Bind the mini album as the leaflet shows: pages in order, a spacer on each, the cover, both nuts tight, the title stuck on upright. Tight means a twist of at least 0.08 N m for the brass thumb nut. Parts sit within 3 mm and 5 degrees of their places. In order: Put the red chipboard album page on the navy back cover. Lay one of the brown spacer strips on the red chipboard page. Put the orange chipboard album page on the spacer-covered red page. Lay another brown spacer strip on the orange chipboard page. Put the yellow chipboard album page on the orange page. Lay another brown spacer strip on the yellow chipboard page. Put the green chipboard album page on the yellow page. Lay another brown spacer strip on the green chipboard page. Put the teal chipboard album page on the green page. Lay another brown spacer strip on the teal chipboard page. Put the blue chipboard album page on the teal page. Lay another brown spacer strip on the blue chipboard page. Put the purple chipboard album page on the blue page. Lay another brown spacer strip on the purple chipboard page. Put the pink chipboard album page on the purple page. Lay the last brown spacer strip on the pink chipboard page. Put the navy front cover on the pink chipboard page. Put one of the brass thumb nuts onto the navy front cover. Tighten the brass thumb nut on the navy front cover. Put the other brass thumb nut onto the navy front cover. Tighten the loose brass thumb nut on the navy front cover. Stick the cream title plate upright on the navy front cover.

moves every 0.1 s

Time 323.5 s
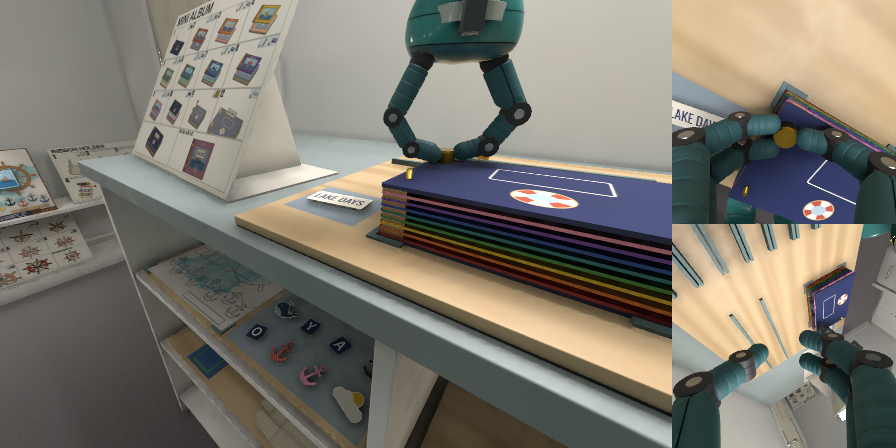C525 R611470309440580509432456441027t500477645i512522646m488521646e630440233 L525515317500600500596500474012t500518629i512489630m488489631e451439316 E513525

L500501500501552500500
L500501499500552500500
L500501499500552500500
L500501499500552500500e500504501
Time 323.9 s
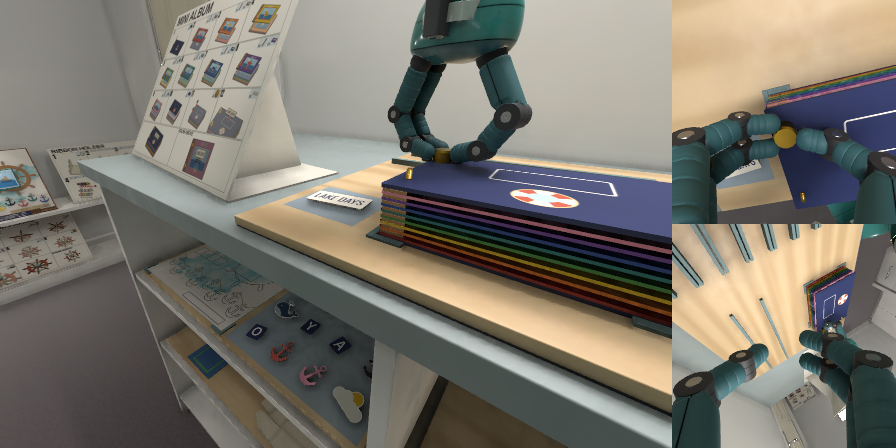C525 R611470309440580509432456441027t500477645i512522646m488521646e630440233 L525515317501600500551500414012t500518629i512489631m488489631e450443318 E513525

L500501500500552500500
L500501500500552501500
L499501500500552500500
L499501500500552500500
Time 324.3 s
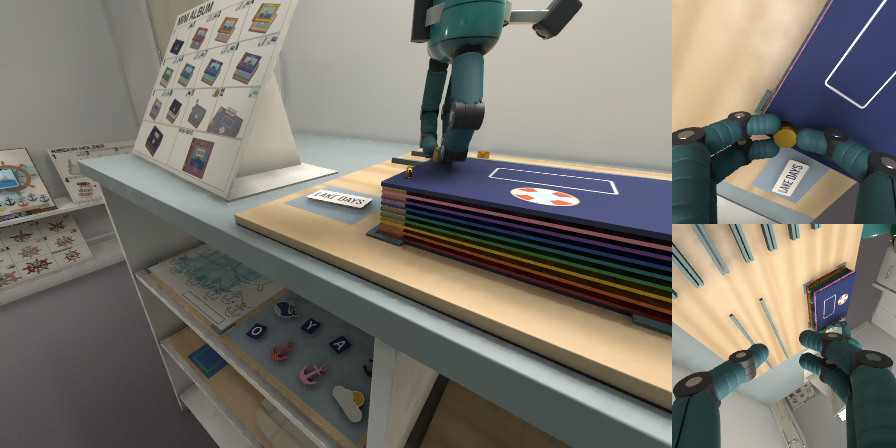C525 R611470309440580509432456441027t500477645i512522646m488521646e630440233 L525515317500600500475500403012t500518629i512489631m488489631e450445318 E513525

L499501500500546500500
L500501500500526500500
L499501500500508500500e502496499
hold
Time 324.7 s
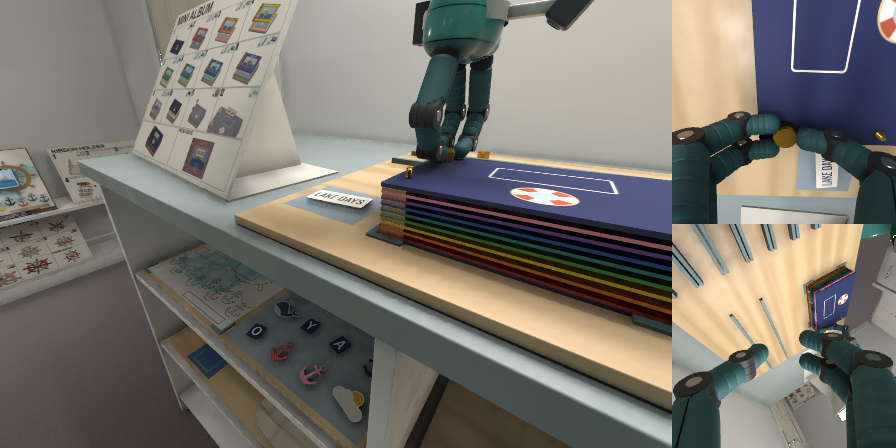C525 R611470309440580509432456441027t500477645i512522646m488521646e630440233 L525515317501600500437500422012t500518629i512489631m488489631e450446319 E513525

hold
Lt500495498i500506497m500504498
L499501500500501500500t500490495i500510494m500508496
L499501500500510500500t500485491i500514491m500512493
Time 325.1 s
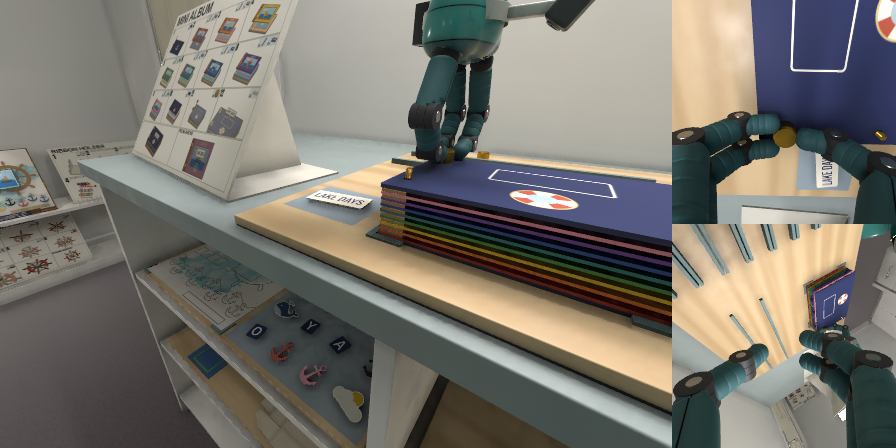C525 R611470309440580509432456441027t500477645i512522646m488521646e630440233 L525515317500600500437500423011t500517629i512489630m488489631e450446318 E513525

L499500500500519500500t500485491m500513493
L500500500500523500500t500484491i500516491m500513493
L500501499500522500500i500517490
L500501499500514501500m500509495
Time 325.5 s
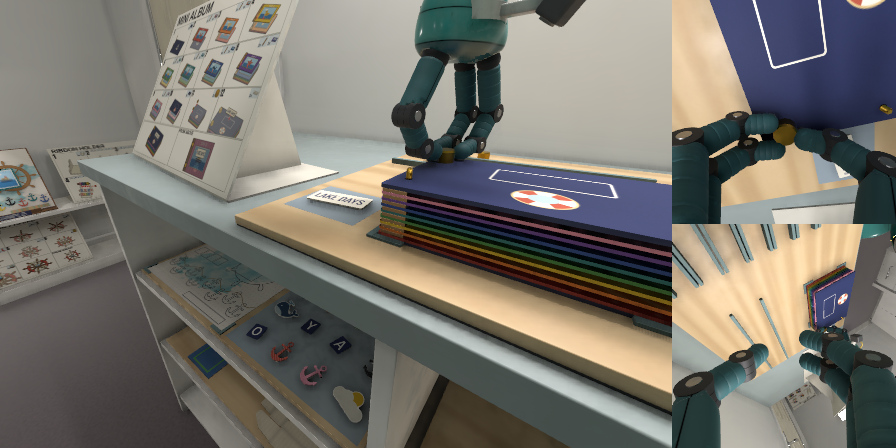C525 R611470309440580509432456441027t500477645i512522646m488521646e630440233 L525515317501600500416501445008t500516629i512487631m488496628e449447319 E513525

Li500519489m500504498
hold
Li500520487m500502500
L501502498500502500500
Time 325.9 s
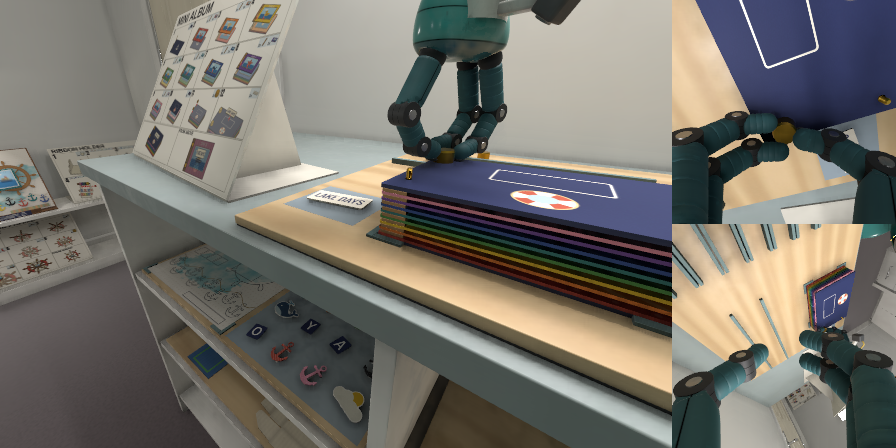C525 R611470309440580509432456441027t500477645i512522646m488521646e630440233 L525515317500600500414500449007t500516629i512487632m488497627e450447319 E513525

L501502498500508500500
L501502498500513500500m500501501
L501502498500510500500
Li500521485m500500501
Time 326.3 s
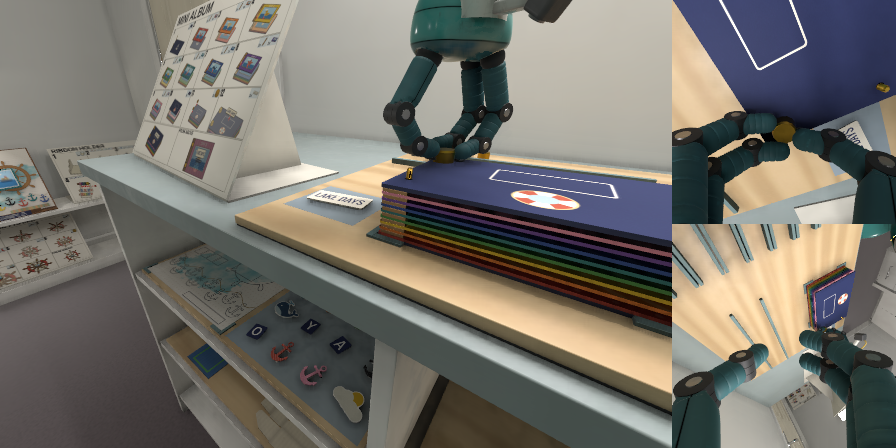C525 R611470309440580509432456441027t500477645i512522646m488521646e630440233 L525515317501600501408501460007t500515629i512486632m488498628e449448319 E513525

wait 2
Lt500492496i500512493
Lt500500501i500501500m500501500
Lt500502500i500499500m500498500
L501502498499501500500t500503500i500497500m500497500
Lt500504500i500496500m500495501
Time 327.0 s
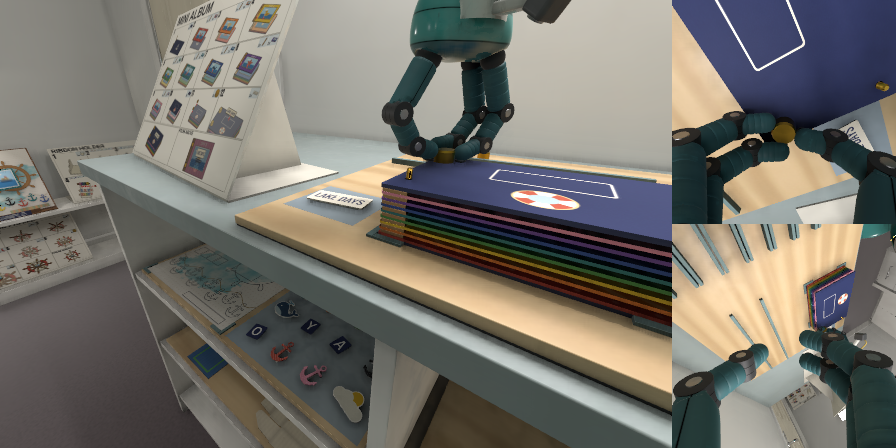C525 R611470309440580509432456441027t500477645i512522646m488521646e630440233 L525515317500600500408501462010t500518629i512485632m488497627e449448319 E513525

Lt500508500i500492499m500487502
Lt500507501i500491499m500483503
Lt500503500i500495499m500479504
Lm500484502
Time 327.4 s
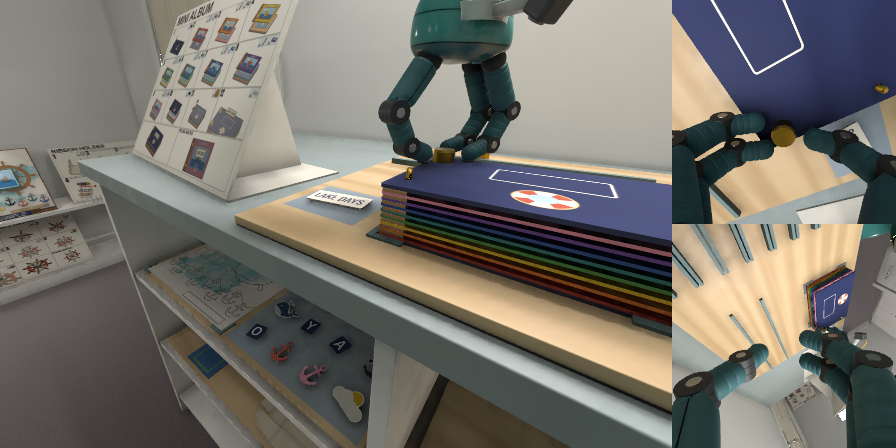C525 R611470309440580509432456441027t500477645i512522646m488521646e630440233 L525515317500600500408500462029t500525629i512477631m488482629e449448319 E513525

Lm500494502
Lm500500501
hold
L500499500t500500501m500502500
L500498500
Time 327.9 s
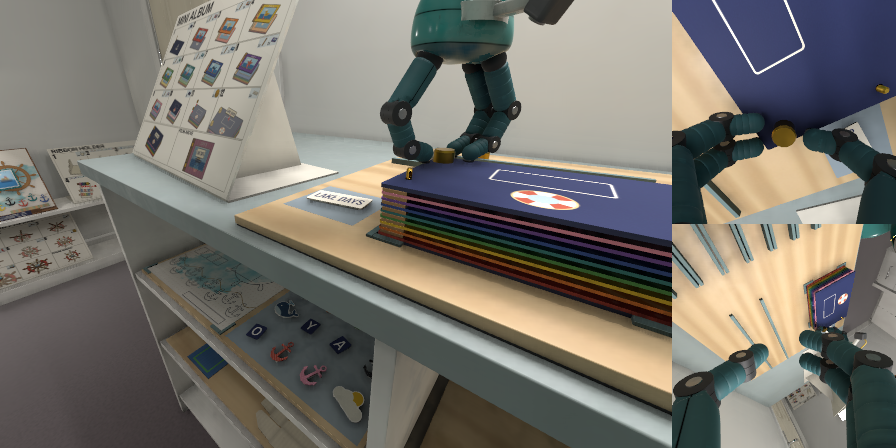C525 R611470309440580509432456441027t500477645i512522646m488521646e630440233 L525515317501600500408500462031t500524629i512476631m488476631e450448319 E513525

L500491500
L500481500
L500476500
L500478500
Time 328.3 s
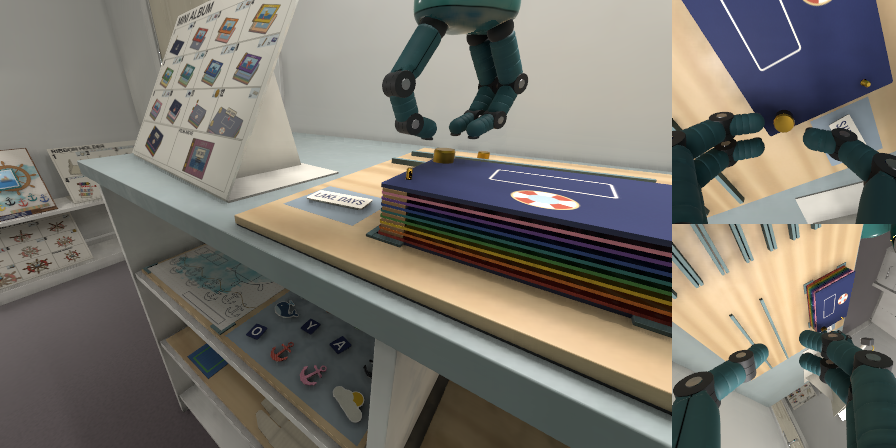C525 R611470309440580509432456441027t500477645i512522646m488521646e630440233 L525509317501600500408501462030t500524630i512476631m488477631e449445318 E513525

L500485500
L500493500
hold
hold
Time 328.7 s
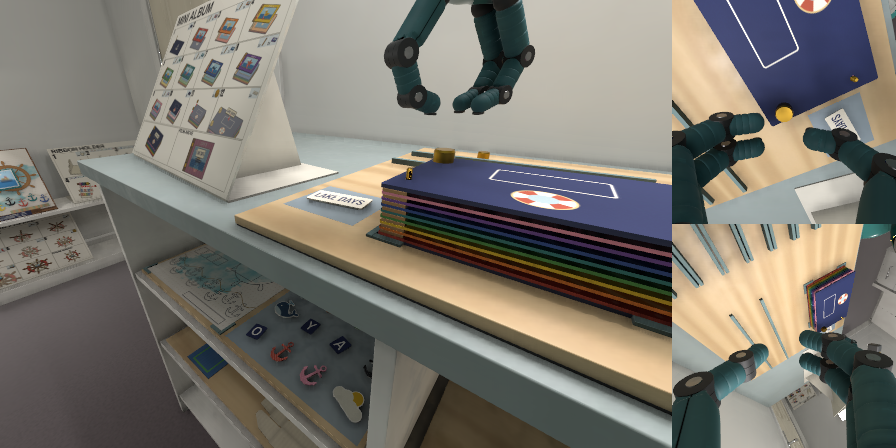C525 R611470309440580509432456441027t500477645i512522646m488521646e630440233 L525504317501600500408500462030t500524630i512476631m488477631e449443318 E513525

hold
B500500497
B500500488
B500500474
B500501459
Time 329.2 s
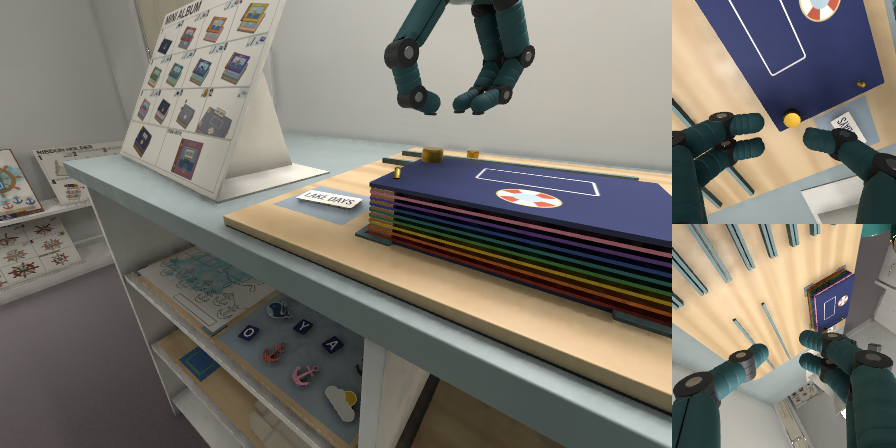C525 R611470309440580509432456441027t500477645i512522646m488521646e630440233 L525504317501600500408500462030t500524630i512476631m488477631e449443318 E513525

B500501447
B500501438
B500501432
B500501428
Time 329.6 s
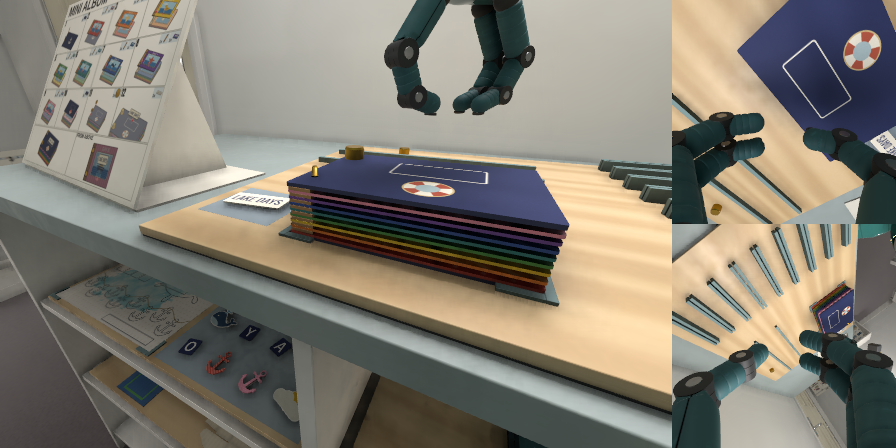C525 R611470309440580509432456441027t500477645i512522646m488521646e630440233 L525505317500600500408500462030t500524630i512476631m488477631e449443318 E513525

B500501427
B500502428
B500502432
B500501439
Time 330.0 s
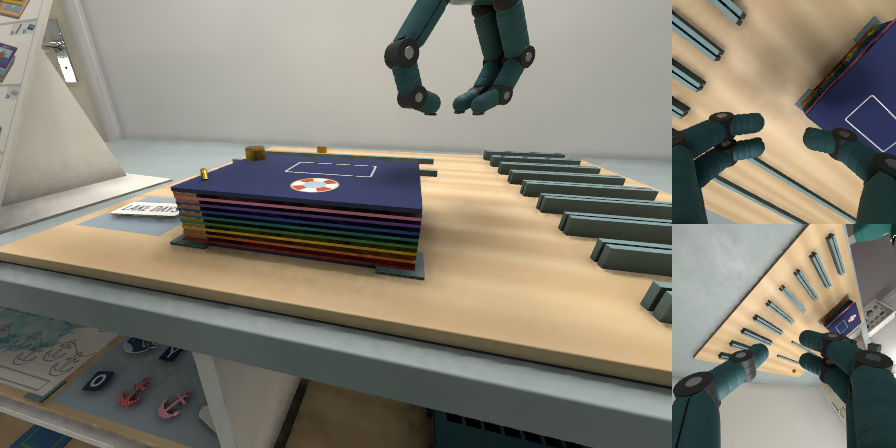C525 R611470309440580509432456441027t500477645i512522646m488521646e630440233 L525505317500600500408500462030t500524630i512476631m488477631e449443318 E513525

B501500449
B501500461
B500501474
B499501488
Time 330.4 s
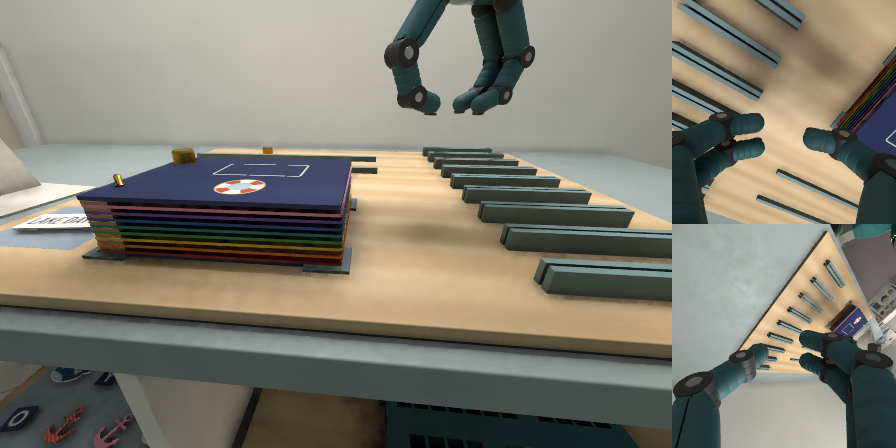C525 R611470309440580509432456441027t500477645i512522646m488521646e630440233 L525505317500600500408500462030t500524630i512476631m488477631e449443318 E513525

hold
hold
hold
hold
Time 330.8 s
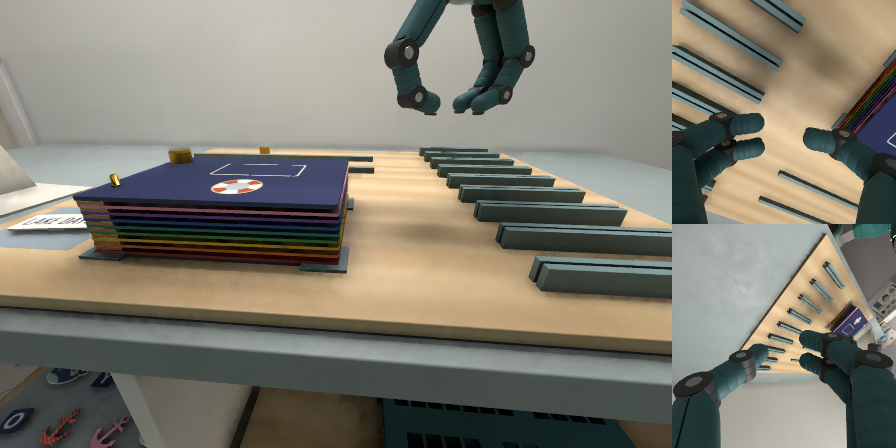C525 R611470309440580509432456441027t500477645i512522646m488521646e630440233 L525505317500600500408500462030t500524630i512476631m488477631e449443318 E513525

hold
hold
Le502493498
Le500482495
Le502477493
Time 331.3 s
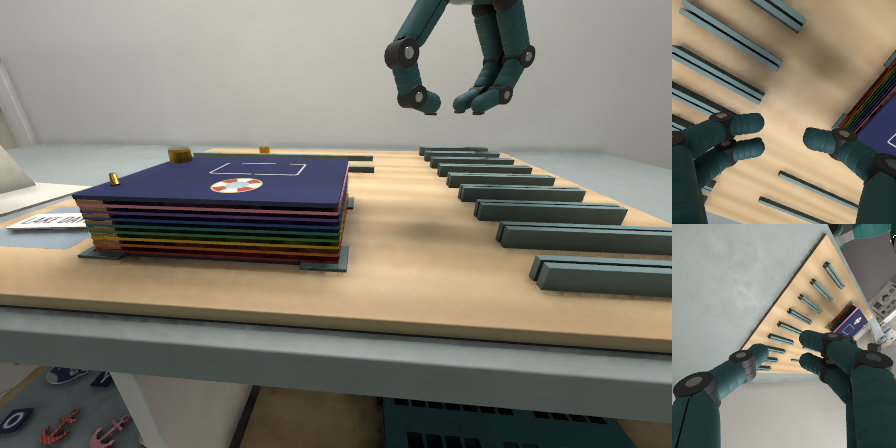C525 R611470309440580509432456441027t500477645i512522646m488521646e630440233 L525505317500600500408500462030t500524630i512476631m488477631e449440317 E513525

Le503477492
L500500500e503482493
Le501490496
hold
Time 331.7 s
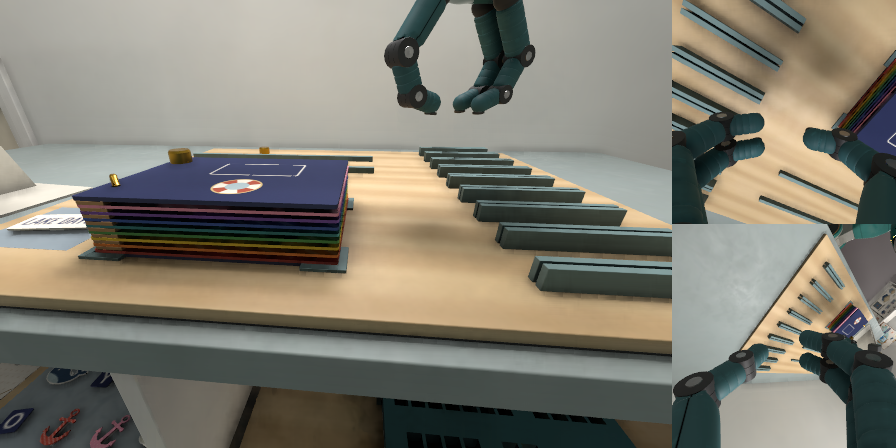C525 R611470309440580509432456441027t500477645i512522646m488521646e630440233 L525505317500600500408500462030t500524630i512476631m488477631e450432314 E513525

hold
L501500500500478500500
L501500500500455500500e502489495
L500499500499446500500
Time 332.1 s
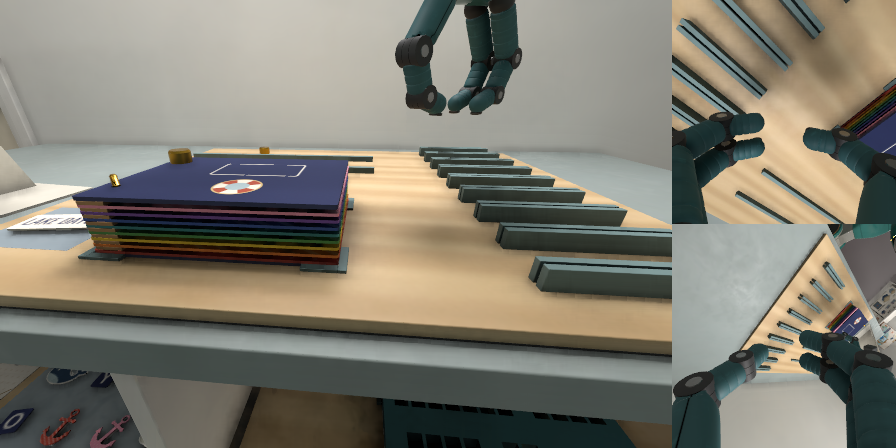C525 R611470309440580509432456441027t500477645i512522646m488521646e630440233 L525505317500600500425500434030t500524630i512476631m488477631e451430313 E513525

L500499499499446500500
L500500500500446500500e503488494
L500500500500445500500
L500500500500446500500
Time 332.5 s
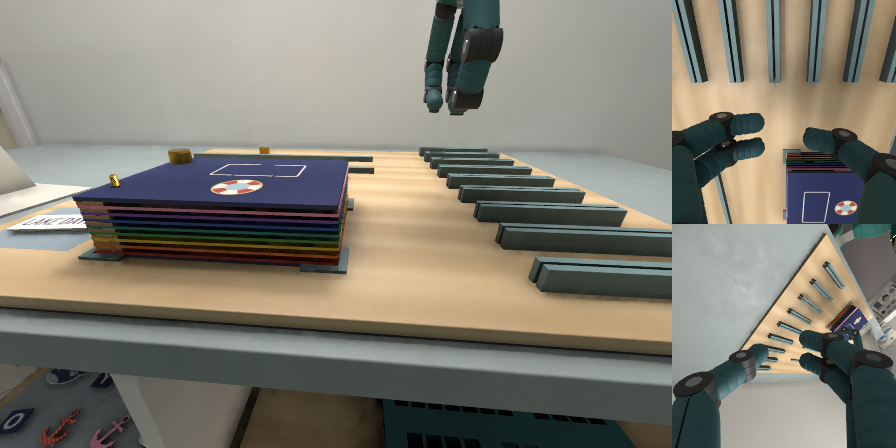C525 R611470309440580509432456441027t500477645i512522646m488521646e630440233 L525505317500600500496500400030t500524630i512476631m488477631e452425311 E513525

L500500500499446500500e504487492
L500500500499446500500
L501499500500446500500
L500500500500446500500e505485490
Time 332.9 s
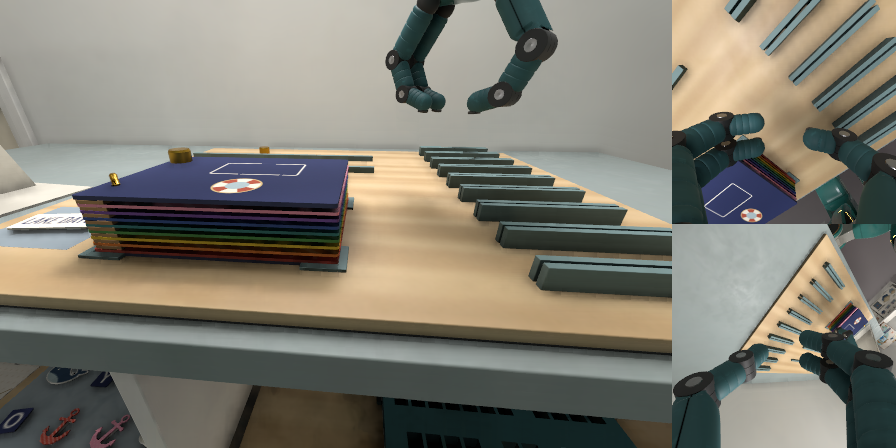C525 R611470309440580509432456441027t500477645i512522646m488521646e630440233 L525504317500600500570500428030t500524630i512476631m488477631e455420308 E513525

L500500500500446500500
L500500500500445500500e503494496
L500500500499446500500e499501501
L500500500499446500500e500499499
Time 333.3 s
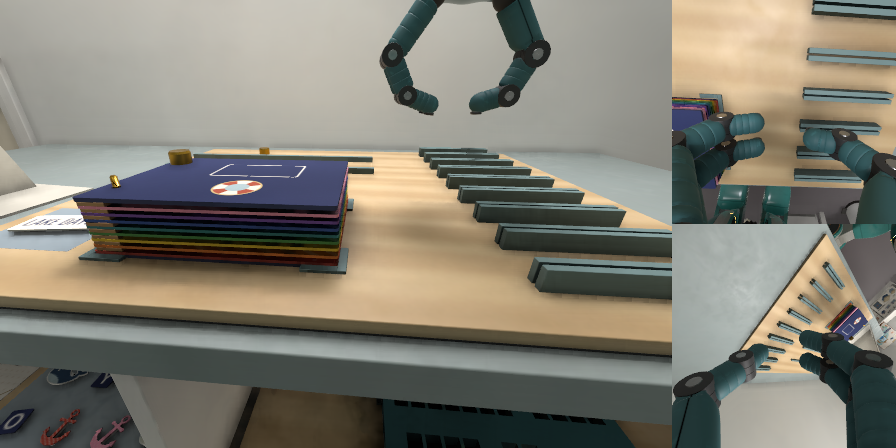C525 R611470309440580509432456441027t500477645i512522646m488521646e630440233 L525505317500600500600500502030t500524630i512476631m488477631e456417305 E513525

L500500500499446500500e500500500
L500499500500446500500e500499499
L499500502500449500500e498501501
L493501509500468500500
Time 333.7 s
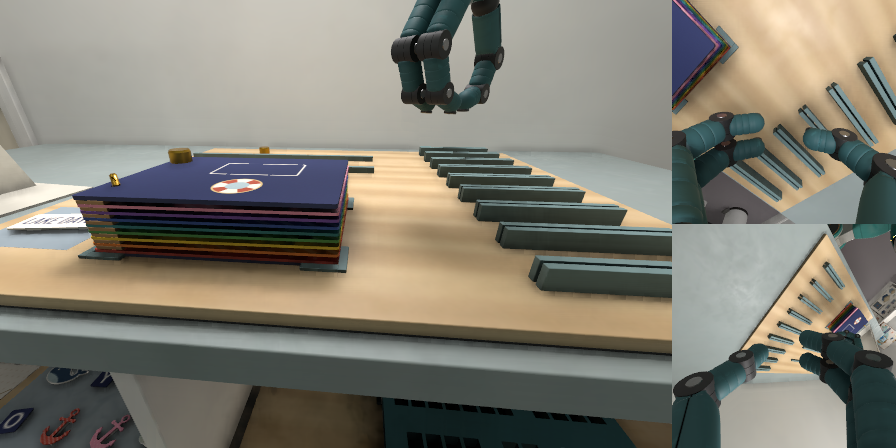C525 R611470309440580509432456441027t500477645i512522646m488521646e630440233 L525504317500600500569500572030t500524630i512476631m488477631e456417305 E513525

L484501518500488500500
L475502529
L468503538
L465503543
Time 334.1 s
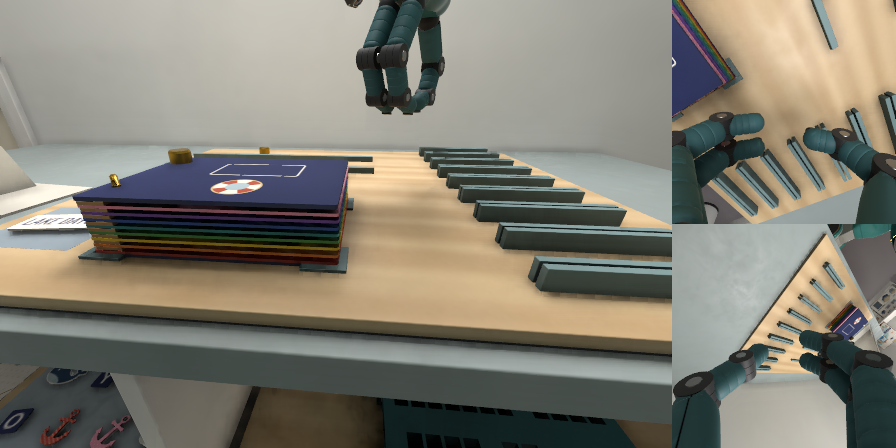C525 R611470309440580509432456441027t500477645i512522646m488521646e630440233 L515505329501600500561499579030t500524630i512476631m488477631e447419308 E513525

L464503542
L466503540500499500500
L468503538500497500500
L474503531500491501500e490506502
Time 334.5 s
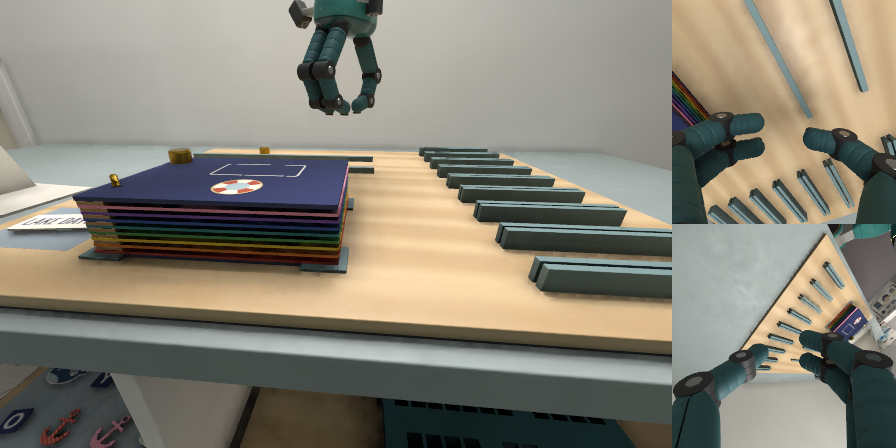C525 R611470309440580509432456441027t500477645i512522646m488521646e630440233 L501506346501600500559500580030t500524630i512476631m488477631e437425311 E513525

L480502524500485501500e497502501
L484500520500482500500
L485501518501481500500
L485502518500481500500
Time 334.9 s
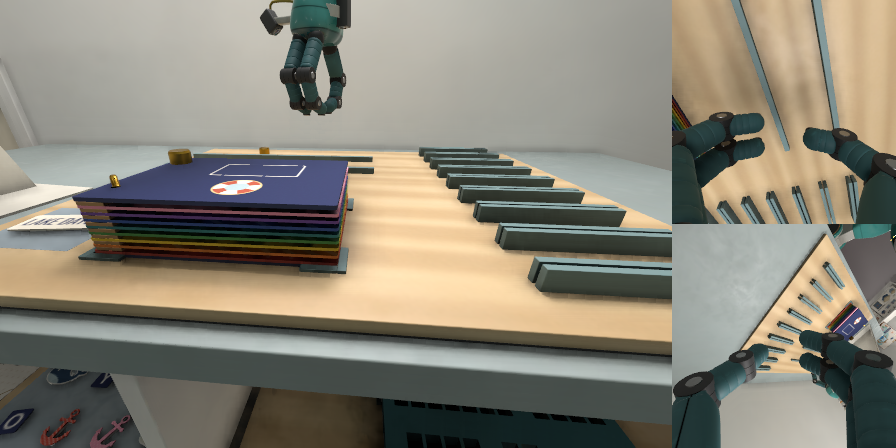C525 R611470309440580509432456441027t500477645i512522646m488521646e630440233 L493507356501600500538500593030t500524630i512476631m488477631e435426312 E513525

L485501518500481500500
L485501518500481500500
L485501518500481501500
L484501519500481501500
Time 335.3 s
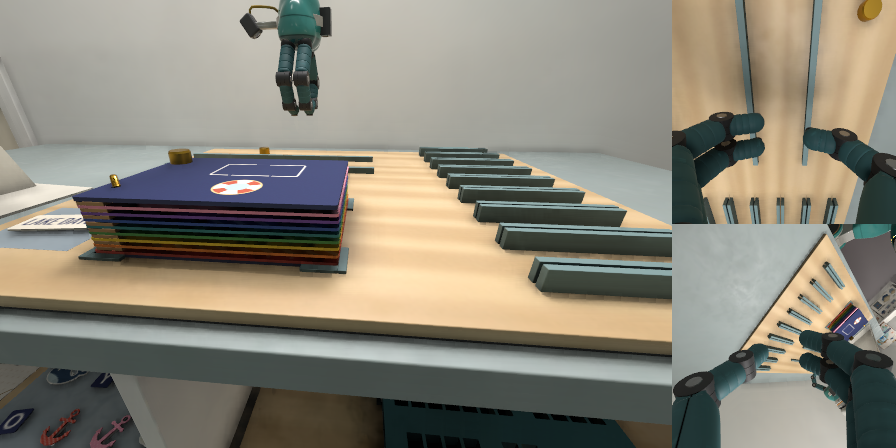C525 R611470309440580509432456441027t500477645i512522646m488521646e630440233 L486507364500600500510500600030t500524630i512476631m488477631e435428313 E513525

L485501518500481500500
L485501518500481500500
L485501519500481500500
L484502519500481500500e499511504
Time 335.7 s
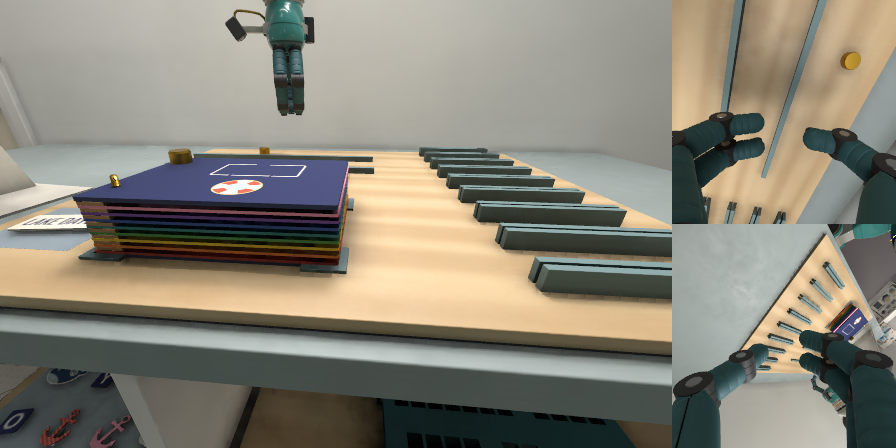C525 R611470309440580509432456441027t500477645i512522646m488521646e630440233 L480508372501600499481501598030t500524630i512476631m488477631e435432314 E513525

L484501518501481500500e499511505
L484501518501481500500
L485501518500481500500
L485501518500481501500
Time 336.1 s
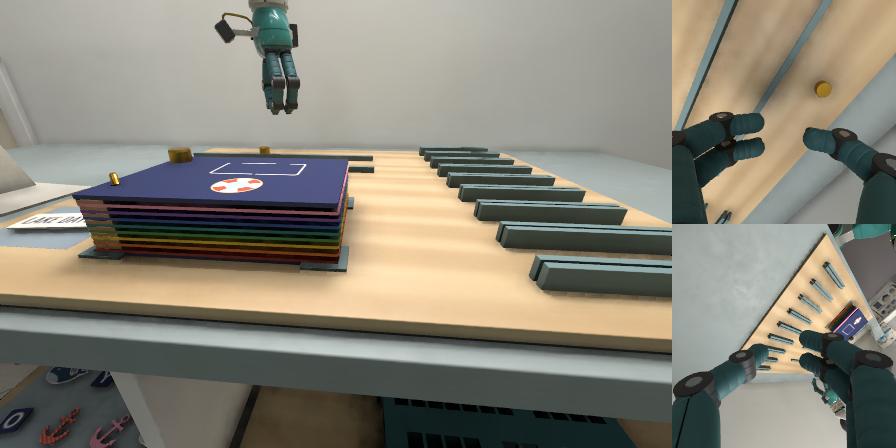C525 R611470309440580509432456441027t500477645i512522646m488521646e630440233 L473508380501600500454500589030t500524630i512476631m488477631e436436316 E513525

L485501518500481501500
L485501519500481500500
L485501518500482500500
L488501514500485500500
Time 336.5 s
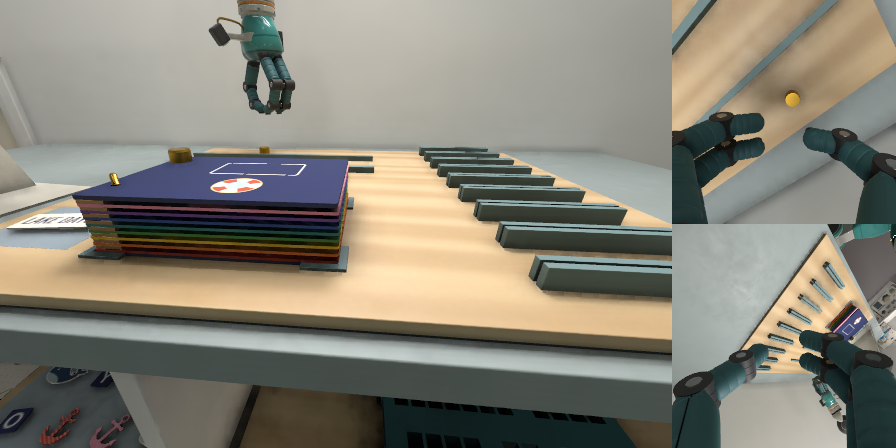C525 R611470309440580509432456441027t500477645i512522646m488521646e630440233 L467508388501600500431501572030t500524630i512476631m488477631e440443318 E513525

L491501510500489500500
L495500506
hold
L501500500501500500500
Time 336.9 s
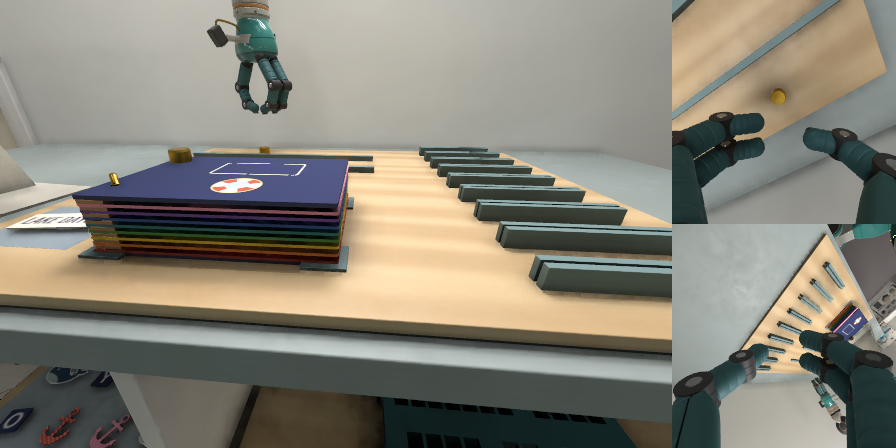C525 R611470309440580509432456441027t500477645i512522646m488521646e630440233 L464509391501600499424501565030t500524630i512476631m488477631e443447319 E513525

hold
hold
L499508498500500501500
L499517496
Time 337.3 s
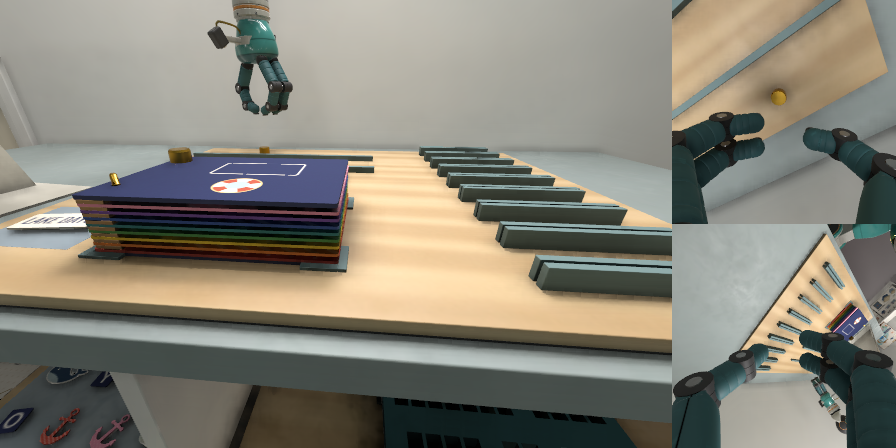C525 R611470309440580509432456441027t500477645i512522646m488521646e630440233 L464510390500600500424500565030t500524630i512476631m488477631e442446319 E513525

L498528493
L498535492
L499533495500499500500
L499524498
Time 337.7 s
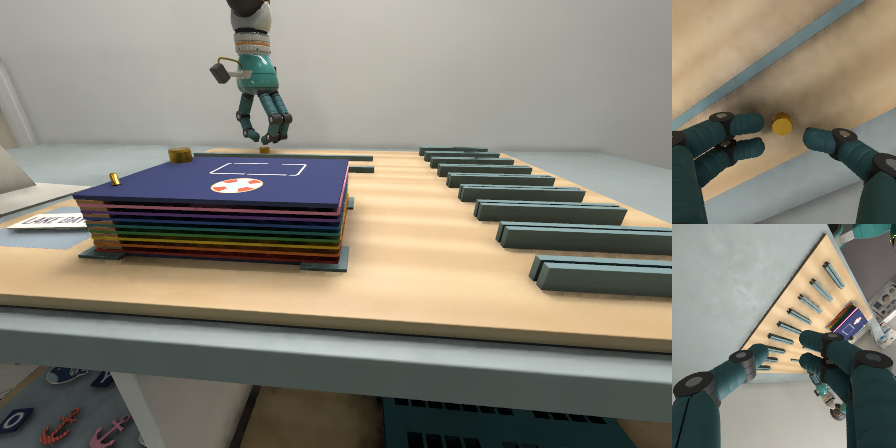C525 R611470309440580509432456441027t500477645i512522646m488521646e630440233 L464523388500600500423500564030t500524630i512476631m488477631e437448319 E513525

L500514500500500500500
L500507500
hold
hold
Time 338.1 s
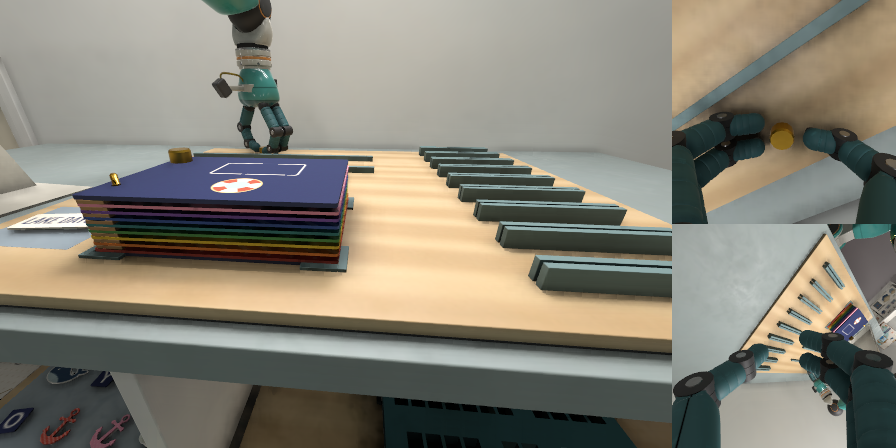C525 R611470309440580509432456441027t500477645i512522646m488521646e630440233 L464527388500600500423500564030t500524630i512477630m488477630e437450320 E513525

Lt500496500i500504500m500504500
Li500505500m500505500
Lt500496500m500505500
Lt500497500i500505500m500505500
Lt500497500i500505500m500505500
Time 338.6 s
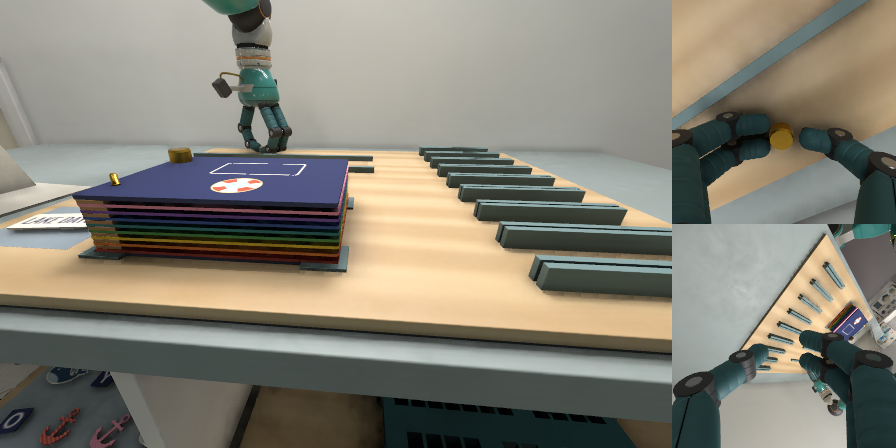C525 R611470309440580509432456441027t500477645i512522646m488521646e630440233 L464527388500600500423500564021t500520630i512482630m488482630e437450320 E513525

Lt500497500i500505500m500505500
Lt500496500i500505500m500505500
Lt500496500i500505500m500505500
Lt500496500i500505500m500505500
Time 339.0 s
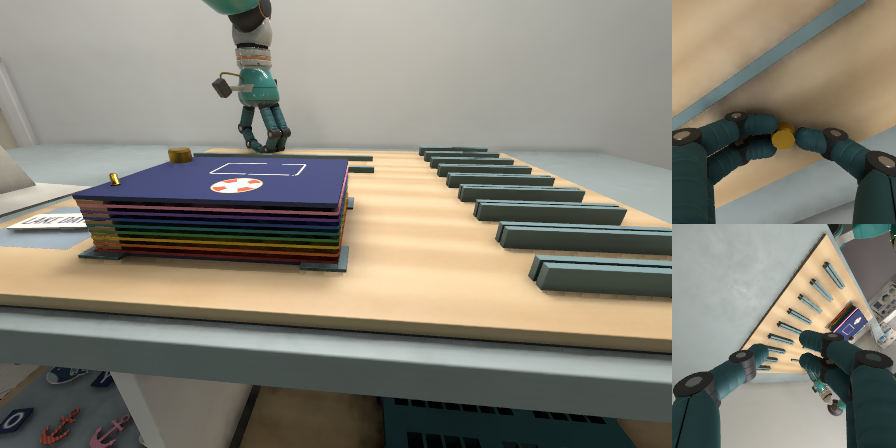C525 R611470309440580509432456441027t500477645i512522646m488521646e630440233 L464527388500600500423500564013t500517630i512487630m488487631e437450320 E513525

Lt500500499i500500501m500501500
Lt500499498i500500499m500501499
Lt500497497i500501498m500502498
Lt500497499i500501499
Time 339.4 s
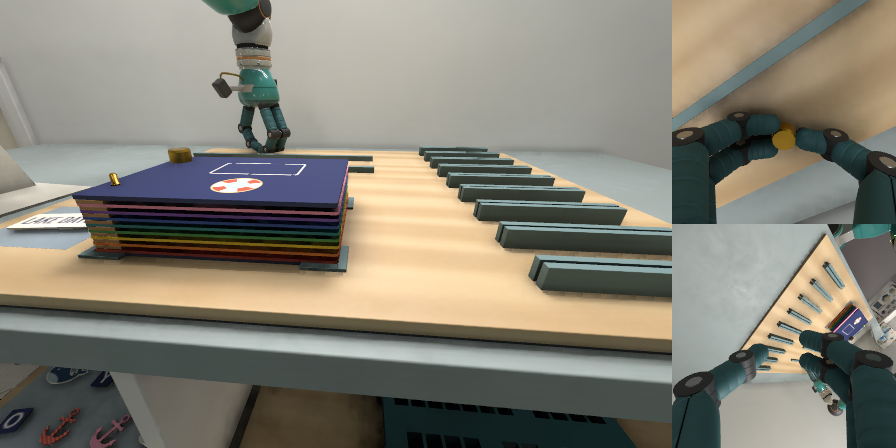C525 R611470309440580509432456441027t500477645i512522646m488521646e630440233 L464527388500600500423500564012t500517629i512489630m488488630e437450320 E513525

L500499500t500496499i500502499m500503499
L500495500i500502500
L500485500t500497499
L500475500
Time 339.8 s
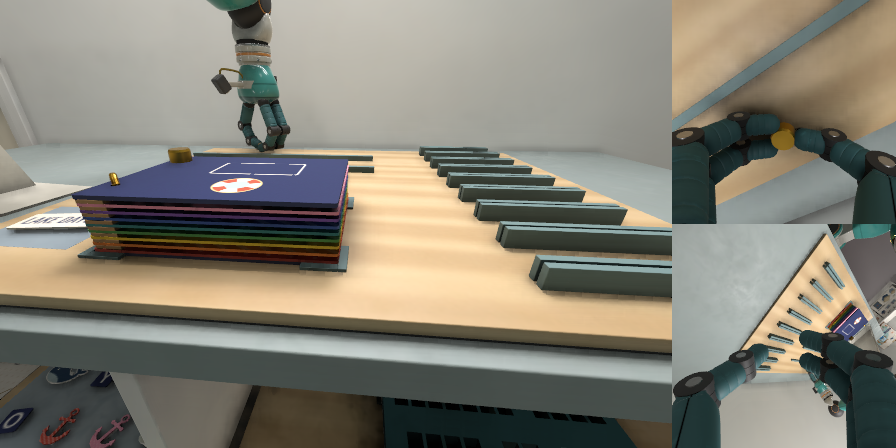C525 R611470309440580509432456441027t500477645i512522646m488521646e630440233 L464524388500600500423500564011t500516629i512489630m488488630e437449319 E513525

L500465500
L501459500
L501465500
L500476500
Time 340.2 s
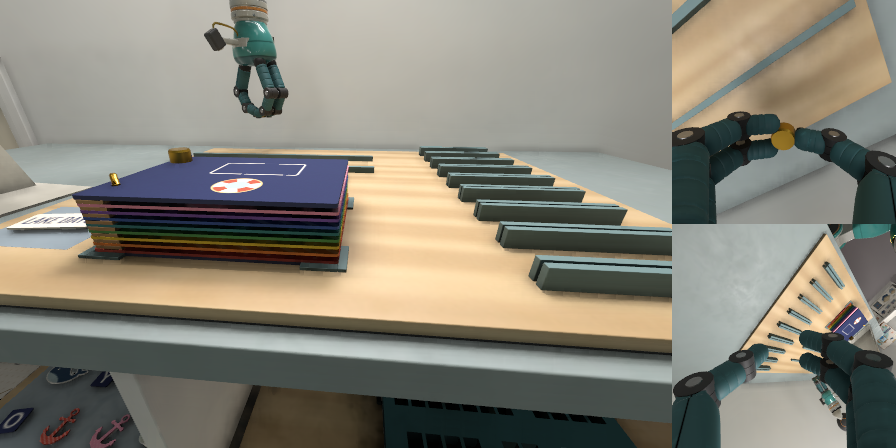C525 R611470309440580509432456441027t500477645i512522646m488521646e630440233 L464509388500600500423500564011t500516629i512489630m488488630e437442318 E513525

L500488500
hold
hold
hold
B500500505
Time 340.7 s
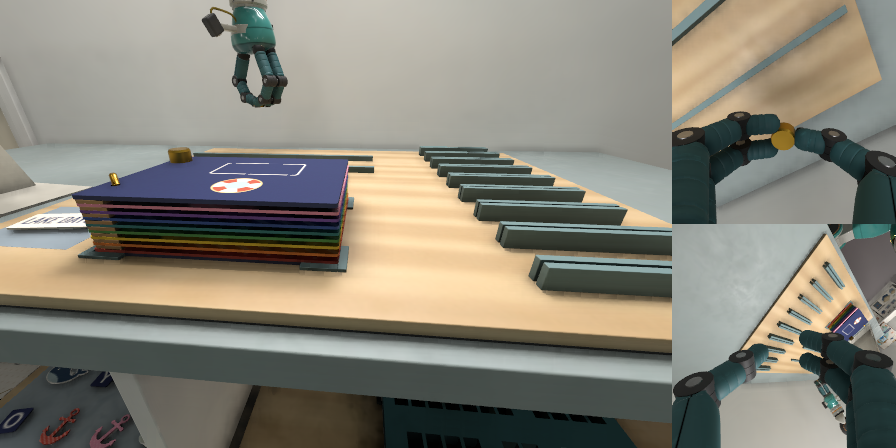C525 R611470309440580509432456441027t500477645i512522646m488521646e630440233 L464506388500600500423500564011t500516629i512489630m488488630e438441318 E513525

B500499520
B500499536
B500498545
B500498542
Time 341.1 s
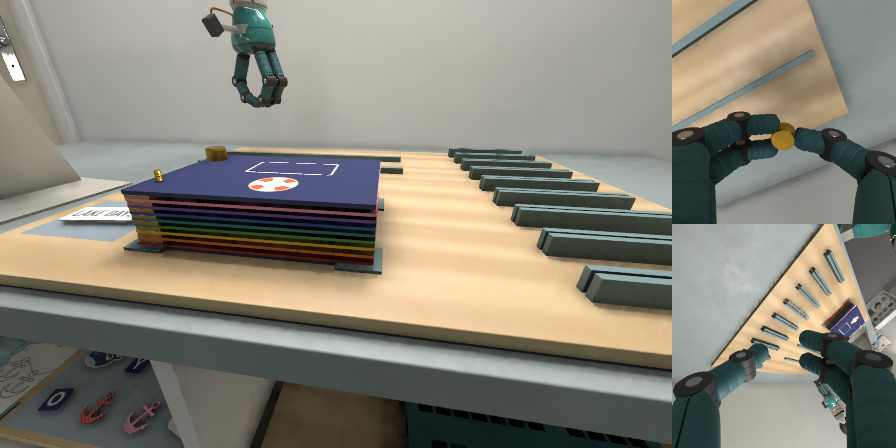C525 R611470309440580509432456441027t500477645i512522646m488521646e630440233 L464506388500600500423500564011t500516629i512489630m488488630e438441317 E513525

B500499528
hold
hold
Lt500498500i500503498
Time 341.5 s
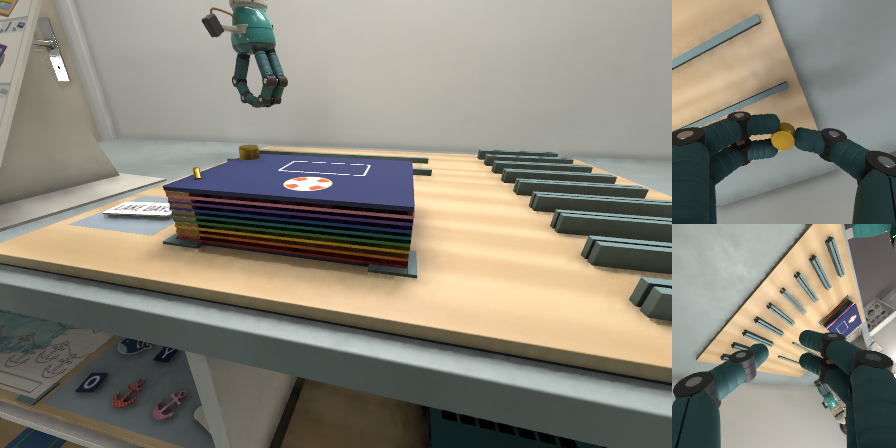C525 R611470309440580509432456441027t500477645i512522646m488521646e630440233 L464506388500600500423500564011t500516629i512489630m488488630e438441318 E513525

hold
hold
L501501489
L504501476500499500500
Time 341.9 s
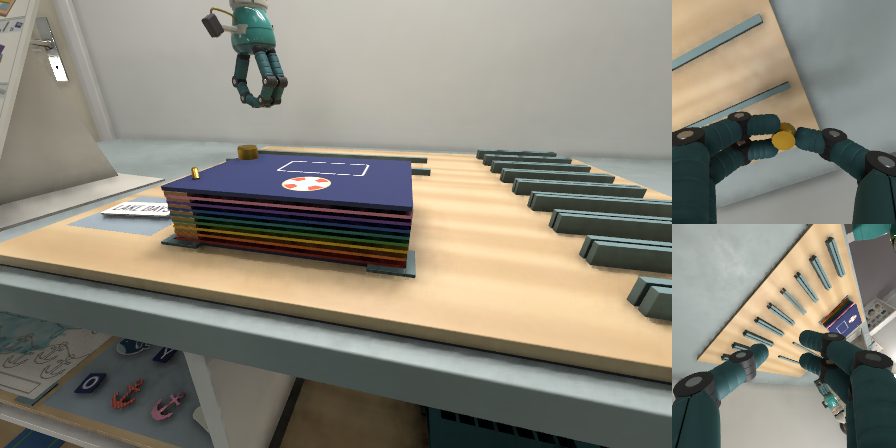C525 R611470309440580509432456441027t500477645i512522646m488521646e630440233 L464506386499600500423500564011t500517630i512489630m488488630e436439317 E513525

L505501463500498500500
L506503454500498500500e464476484
L507503448499497499500e461483483
L507502446499497499500e464490485
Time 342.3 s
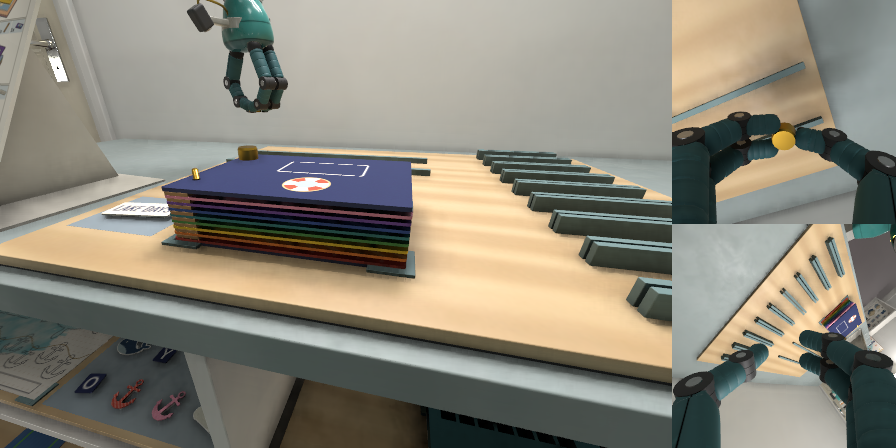C525 R611470309440580509432456441027t500477645i512522646m488521646e630440233 L466507367500600501421499561011t500517630i512489630m488488630e421429310 E513525

L507503445499498500500
L508503444499498500500e475495487
L508503444499498500500e478497488
L507503445499498499500e480499489
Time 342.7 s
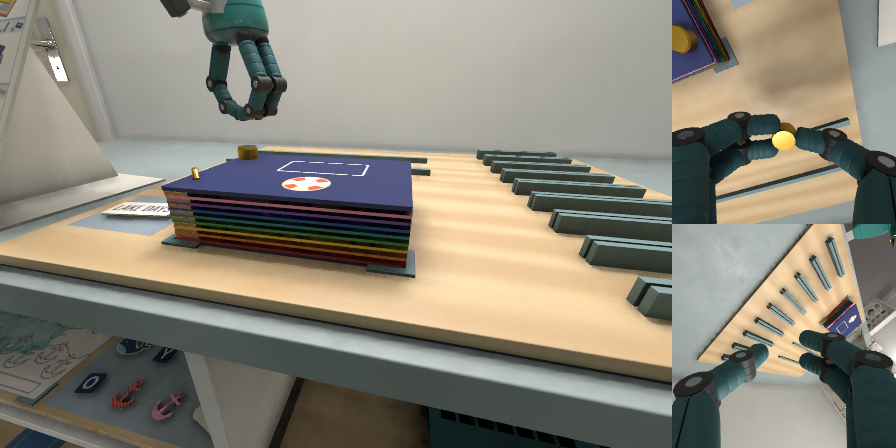C525 R611470309440580509432456441027t500477645i512522646m488521646e630440233 L469508344499600501419499559011t500517630i512489630m488488630e409426304 E513525

L507502445499497499500e484502492
L507503445499497500500
L507503446499498500500
L508502446499498500500
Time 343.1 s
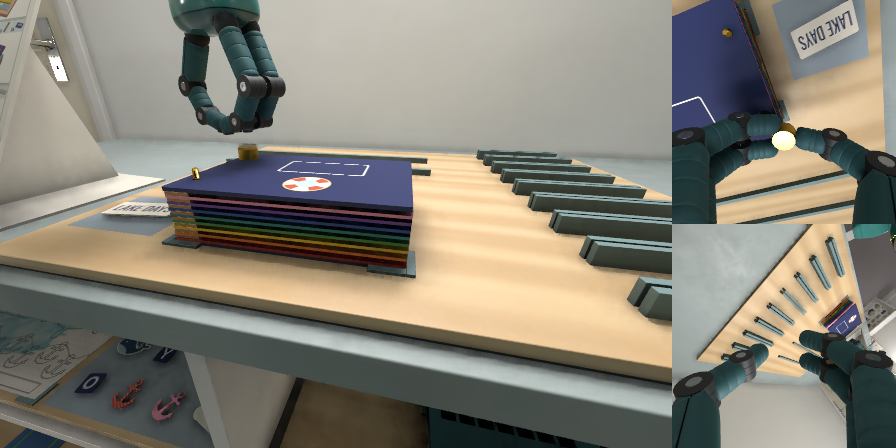C525 R611470309440580509432456441027t500477645i512522646m488521646e630440233 L472509320500600501417499556011t500517630i512489630m488488630e403425301 E513525

L506502455499498500500
L504502467499498500500
L502501481
hold
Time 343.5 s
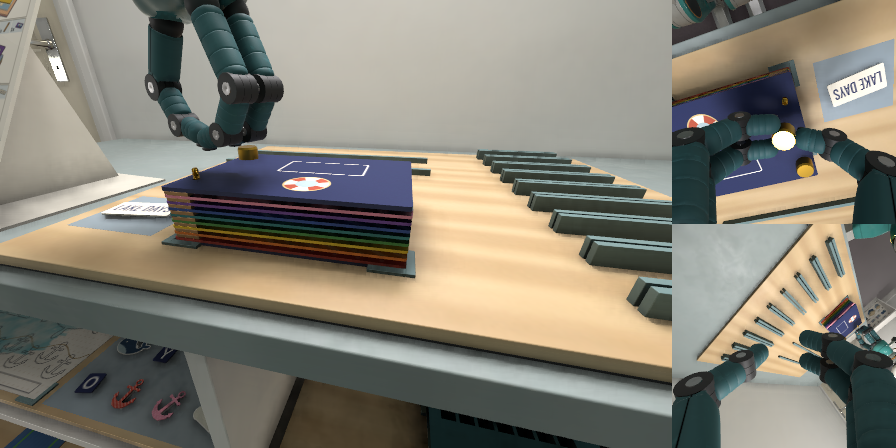C525 R611470309440580509432456441027t500477645i512522646m488521646e630440233 L474510305500600501415499553011t500517630i512489630m488488630e404424300 E513525

hold
hold
L497503496499500500500e498498498
L494505491
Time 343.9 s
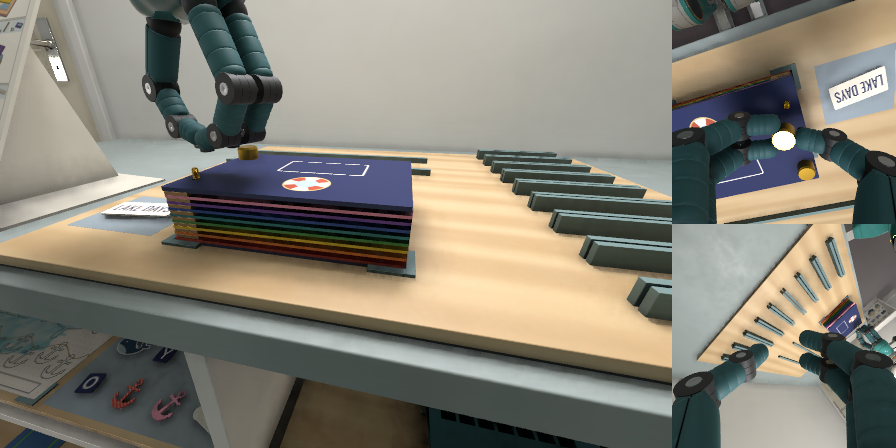C525 R611470309440580509432456441027t500477645i512522646m488521646e630440233 L473510304500600500415500553011t500517630i512489630m488488630e403423300 E513525

L494505491
L494504493
L496503496
L499503499
